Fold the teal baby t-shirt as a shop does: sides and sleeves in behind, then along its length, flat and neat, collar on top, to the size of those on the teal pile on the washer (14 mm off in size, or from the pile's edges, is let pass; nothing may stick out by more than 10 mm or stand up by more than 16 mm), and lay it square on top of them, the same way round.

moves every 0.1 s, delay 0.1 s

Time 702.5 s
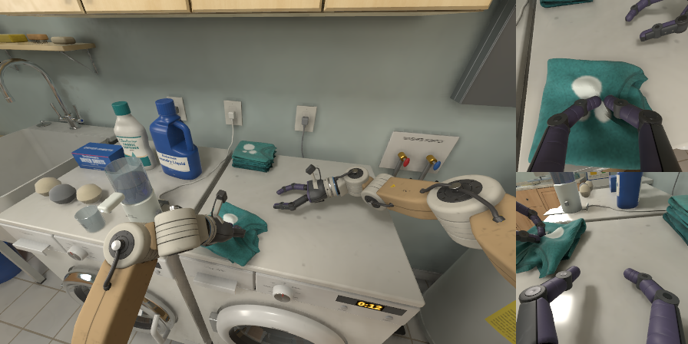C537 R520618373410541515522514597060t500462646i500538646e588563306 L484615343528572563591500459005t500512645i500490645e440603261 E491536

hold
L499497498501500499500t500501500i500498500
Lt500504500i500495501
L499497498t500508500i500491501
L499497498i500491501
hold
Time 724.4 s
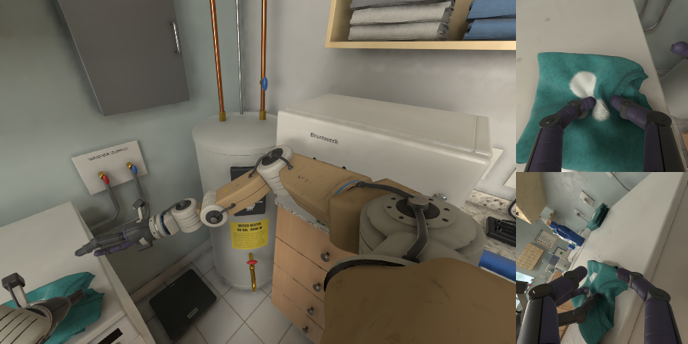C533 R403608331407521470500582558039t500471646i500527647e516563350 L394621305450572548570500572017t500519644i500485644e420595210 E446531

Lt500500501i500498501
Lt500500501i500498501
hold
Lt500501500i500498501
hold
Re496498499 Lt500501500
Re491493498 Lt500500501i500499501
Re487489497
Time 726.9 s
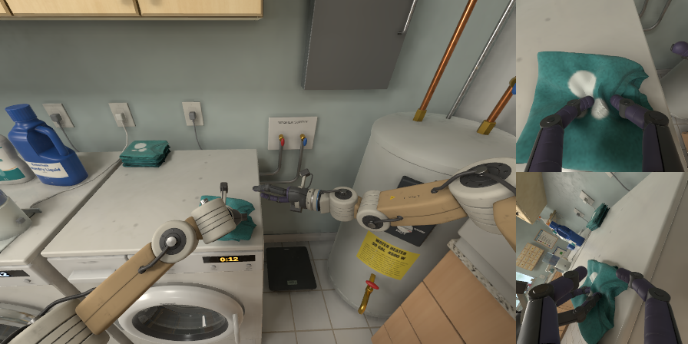C537 R515607370416521550544581538039t500471646i500527647e599555300 L489619359504572569600500494021t500520646i500481646e435593277 E495535

hold
hold
hold
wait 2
R501498497499503501500 L499498499
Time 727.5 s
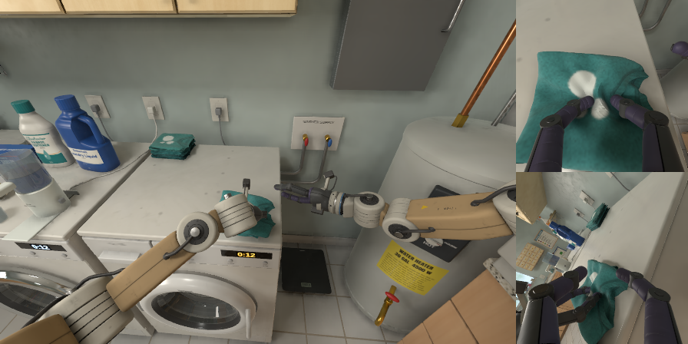C537 R521607369419521554545581536039t500471646i500527647e602554296 L495619359507572569600500490021t500520646i500481646e437593280 E497536

R502499494499505503500 Lt500501500i500499500
R503499493499506504500 Lt500504500i500496500
R503499494498506504500e507509495 Lt500506500i500494500
R503499494498506504500e508510494 Lt500506500i500493500
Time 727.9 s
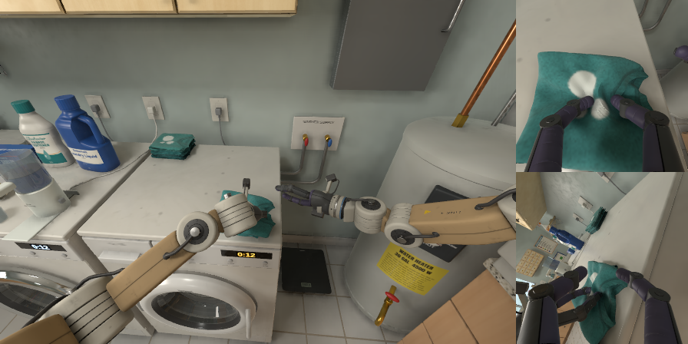C537 R522607368421519558545583532039t500471646i500527647e604555295 L495619359507572569600500490024t500521646i500481646e437593280 E497536

R503500494498506504500e507511494 L500500499i500493500
R503501494498507504500e505511495 L501500499
R503501495499507504500e504511495 L502500498i500496501
R503501495499506504500e503513495 L502500498i500497501
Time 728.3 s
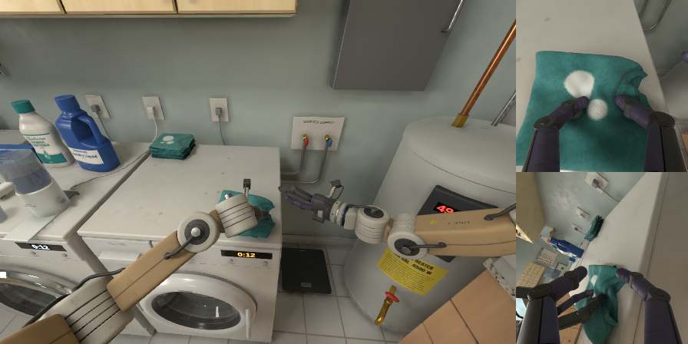C537 R524608366427517566542587525039t500471646i500527647e608560292 L495619359507572569600500490036t500527646i500474646e437593280 E497536

R503501495498506504500e504512494 L503500499e505501499
R504501495498506503500e504512494 L504499499
R503501495499506503500 L504499498
R502500497500504502500 Lt500497499i500504499
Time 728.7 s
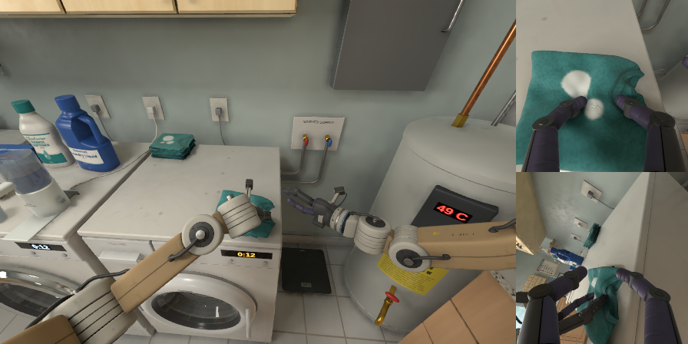C537 R526609364431515571539590520039t500471646i500527647e610563289 L497620359507572569600500490039t500527646i500471647e438593280 E497536

Lt500494498i500511497
L499499499t500490498i500516496
Lt500492498i500514497
Lt500496499i500507499
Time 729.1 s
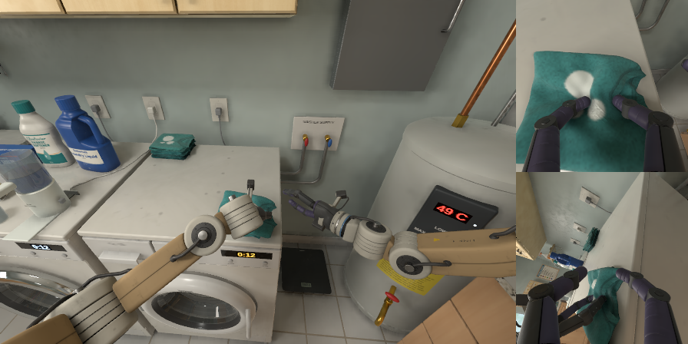C537 R526609364433514573539591518039t500471646i500527647e610565289 L497620359507572569600500490021t500519644i500481644e439593280 E497536

Lt500498501i500502501
Lt500500501i500499501
Lt500500501i500498501
R499499499t500496500i500505500 Li500499501
R499502501499500501500 L499496499t500503501i500496501
R499506503498501503500t500496500i500505500 L499494499t500508501i500492501
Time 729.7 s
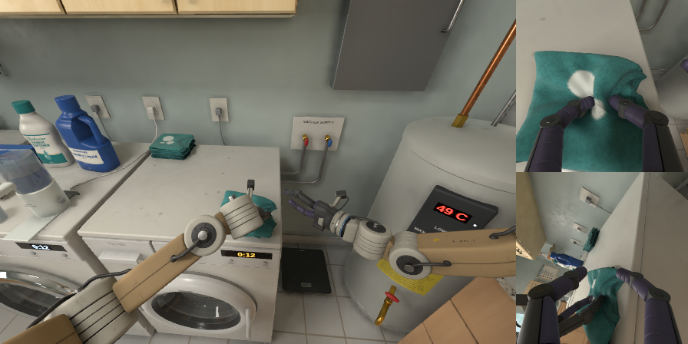C537 R526609364433514573539590518041t500470646i500528647e610565289 L497620359507572569599500490018t500518645i500483645e439593280 E497536

R500508504498501503500 L499494499t500511501i500489501
R500507504499501502500t500497500i500503500 L499495499t500509500i500490501
R501508503498501502500 L500497499t500505500
R500508502498501503500t500498500i500502500 L500499499
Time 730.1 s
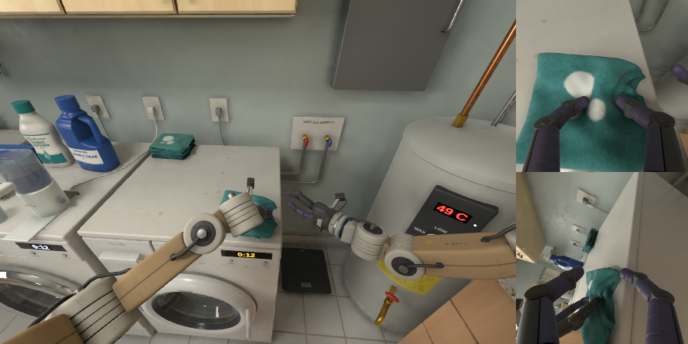C537 R527613366434513574535592515051t500466646i500534647e607569289 L497618359507572569600500490040t500529646i500472646e439593280 E497536

R500508502498501503500 L501501499i500499500
R500508502499501503500t500499500i500501500 L501501499
R501508502498501503500 L501501499
R500509501498501503500 L501501499
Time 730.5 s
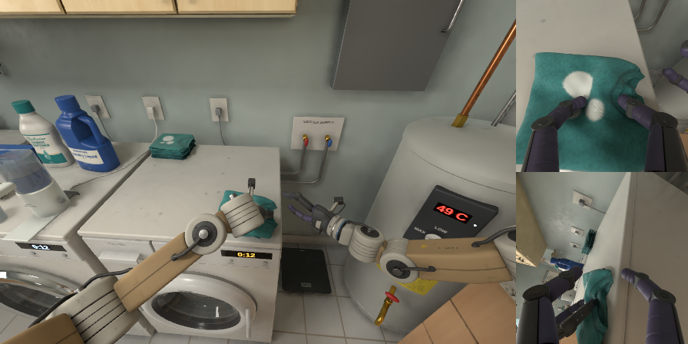C537 R527617368434512574531594513054t500464646i500535647e606572289 L498619359507572569600500490042t500530646i500471646e439592280 E497536

R500508501498501502500 L502500498
R501509501498501502500 L503499498
R501509501498501503500 L505499498
R500509500498501503500 L506499499
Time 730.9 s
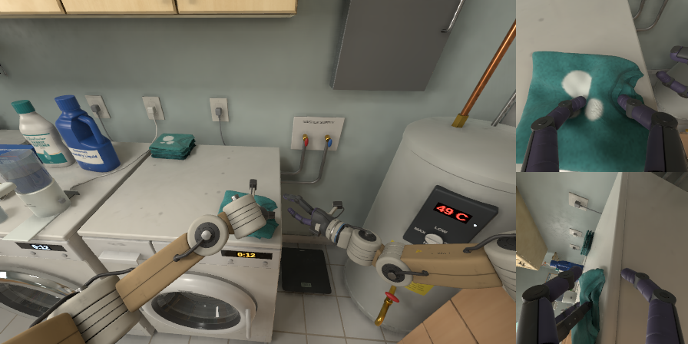C537 R528621369434512574528596509054t500464646i500535647e604575288 L499620359507572569600500490043t500530646i500470646e440592281 E497536

L507498499
L508498498
L510499498
L511499498i500501500
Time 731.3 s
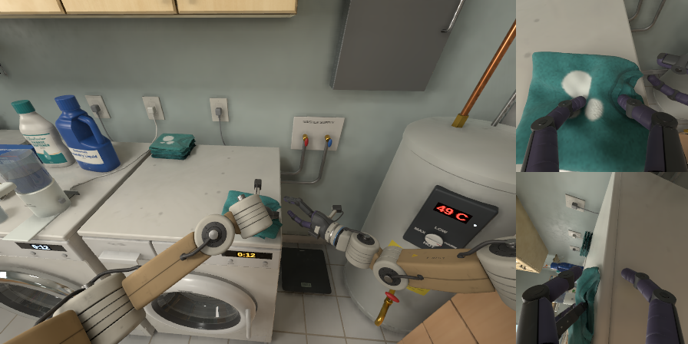C537 R528624369435511575525596507054t500464646i500535647e602578287 L503619358507572569600500490043t500530646i500470647e444590281 E497536

L512498498
L512498498
L508498498
hold
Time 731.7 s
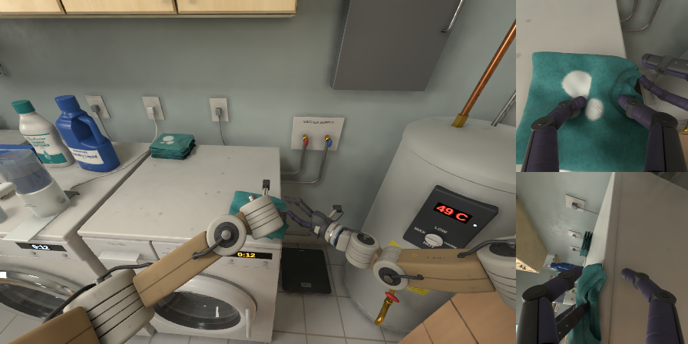C537 R528624369435512575525596507054t500464646i500535647e602578287 L508619358506572569600501490043t500530646i500470647e447589282 E497536

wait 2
L499499499
hold
R499499499t500501500i500499500
R497501500500499500500t500506499i500491499 L501499499
R495502500t500505500i500495500 L502499499
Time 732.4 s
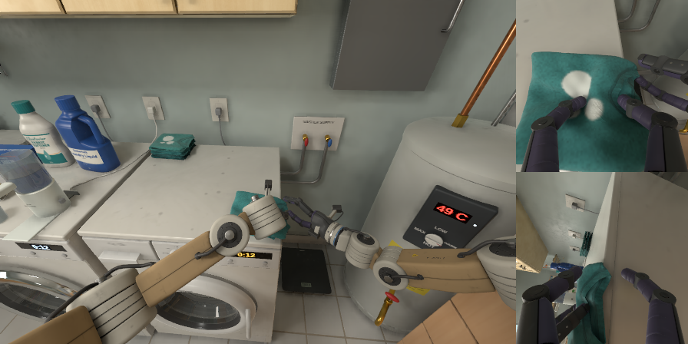C537 R528624369435512575525596507053t500465646i500534647e602578288 L508620358507572569600500490043t500530646i500470647e447589282 E497536

R493502500t500501500i500499500 L503498498
R492501500t500506499i500491498 L503498498
R492501500t500504500i500497500 L503499499
R494500500t500505499i500493499 L503499499
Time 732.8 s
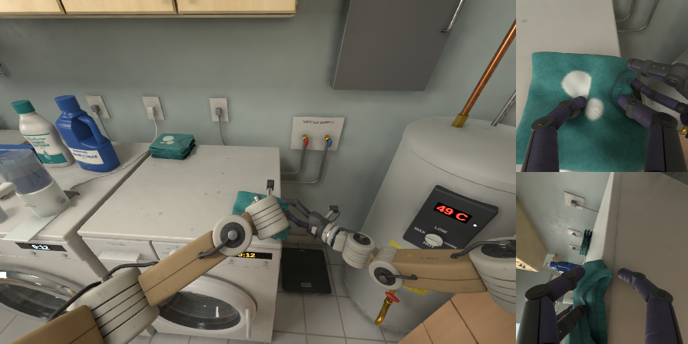C537 R525625369434511574525597508043t500469646i500529646e600579288 L510619358507572569600500490043t500530646i500470647e448588282 E497536

R496497500t500503501i500499501
R498495499t500504499i500495499
R499493499t500510498i500486496
R499492499t500504500i500496500 Li500500501
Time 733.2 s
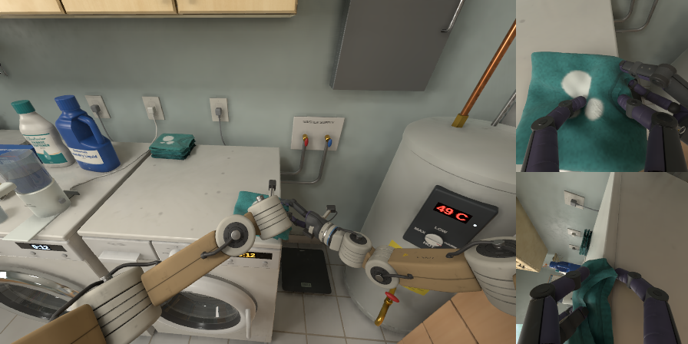C537 R524625370434512574525596507029t500476645i500522646e599579288 L511619358507572569600500490043t500530646i500470647e449588282 E497536

R499491500t500502501i500500502
R499491499t500503500i500496500
R500492499t500512496i500482493
R500493499t500514495i500479492
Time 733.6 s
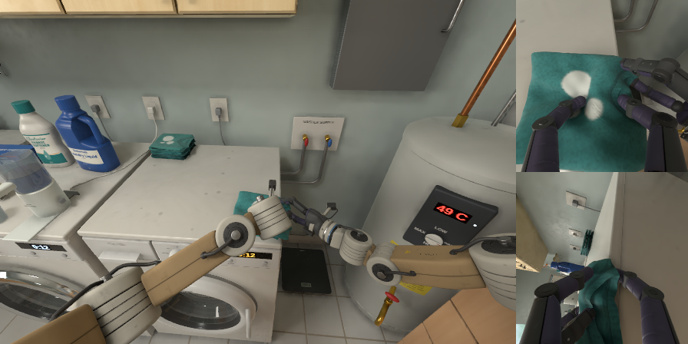C537 R524622370434511574525596507016t500483645i500515645e601577289 L511619358507572569600500490043t500530646i500470647e449588282 E497536

R499494500t500497502i500504503 Li500500499
R498495500t500502501i500499501
Rt500510497i500488495
Rt500513495i500483492
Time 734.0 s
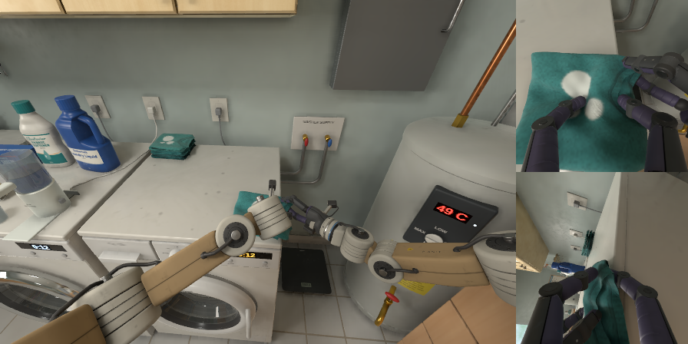C537 R524620370434512574525596507003t500488644i500508644e601576289 L511620358507572569600500490043t500530646i500470647e449588282 E497536

Rt500512495i500484493
R499498499t500514493i500480490
Rt500515493i500479489
Rt500516493
R499499499
Rt500516492
R499499499t500516492i500478488 Li500501500
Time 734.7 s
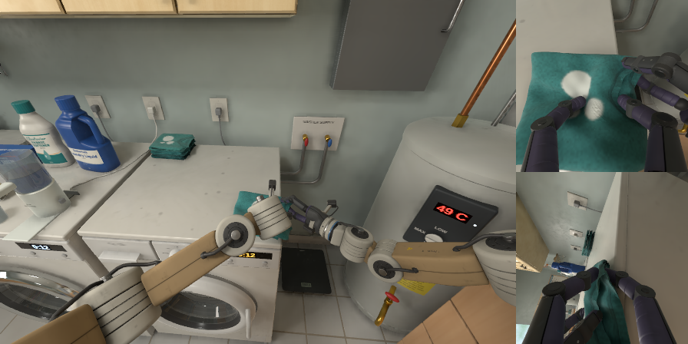C537 R524620371434512574525596507000t500490645i500506644e601576289 L511620358507572569600500490043t500530646i500470646e449588282 E497536

hold
hold
hold
R500498500
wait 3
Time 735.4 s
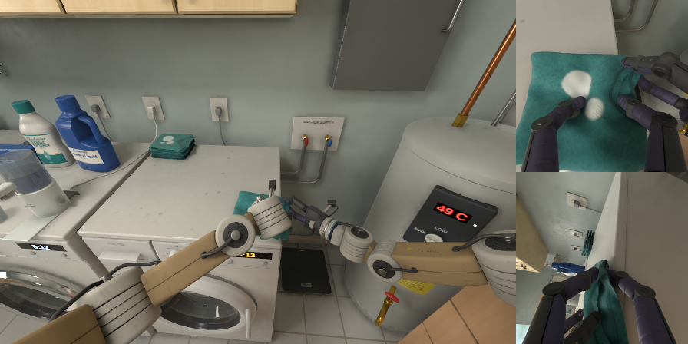C537 R524621371434512574525596507000t500490645i500506644e601576289 L511620358507572569600500490043t500530646i500470646e449588282 E497536

L499491497501502502500t500501500i500500501
L499484494502504505500t500502500i500499500
L499483493503506507500i500499500
L498486492503506507500i500499500
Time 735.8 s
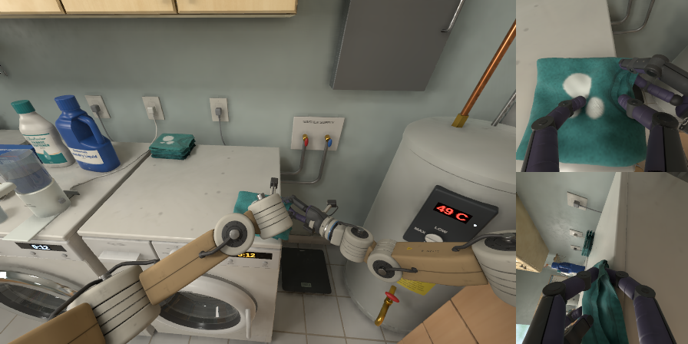C537 R524620371434512574525596507000t500490645i500506644e601576289 L511615356506570571599506485045t500531646i500470647e449587282 E497536

L498490490504507509500
L499492488504508510500i500499500
L500494485505509511500
L500495483505510512500t500501500i500499500
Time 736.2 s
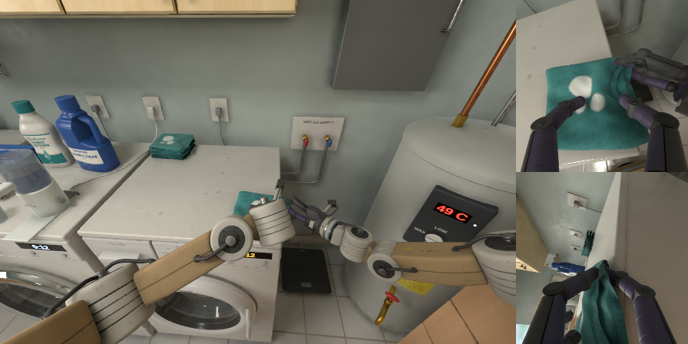C537 R524621371434512574525596507000t500490645i500506644e601576289 L511612352505566575594521475046t500532646i500469647e446587283 E497536

L500496481505510512500
L501495480504510512500i500499500
L502496480505510512500
L502496481505509512500t500501500
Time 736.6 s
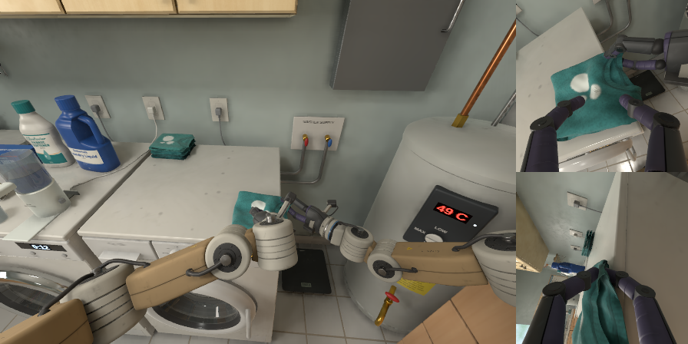C537 R524621371434512574525596507000t500490645i500506644e601576289 L511611344505561579584539464048t500532646i500468647e443587284 E497536

L503497481504509512500
L504497482504510512500i500499500
L504498485505510512500
L504499489505509512500
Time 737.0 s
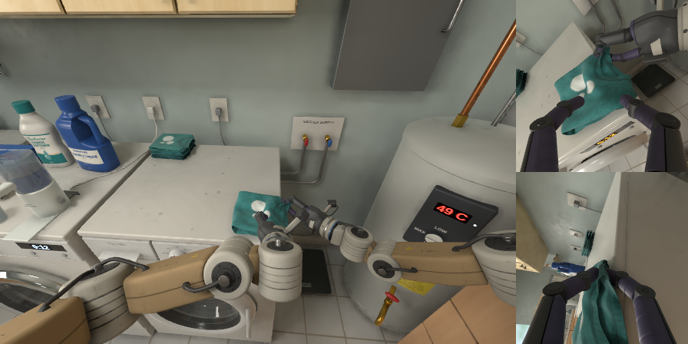C537 R524621371434512574525596507000t500490645i500506644e601576289 L513610337506556582571556456049t500533646i500467647e443586285 E497536

L505501491505510512500
L507504492505510513500
L508508493505510513500
L508511493505511513500
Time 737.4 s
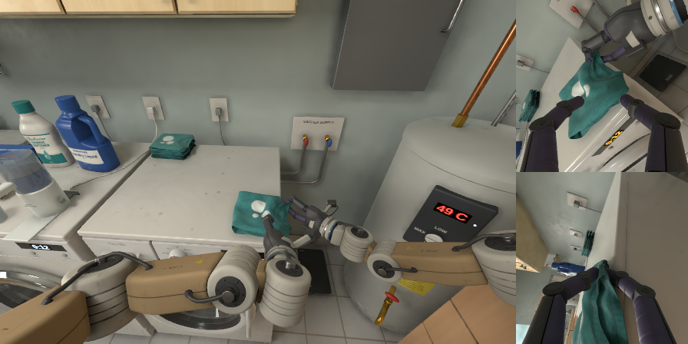C537 R524621371434512574525596507000t500490645i500506644e601576289 L516612334508551586552571453049t500533646i500467647e444583287 E497536

L507512494505511512500
L505513495504511512500
L503512497503508510500
L501510499503506508500
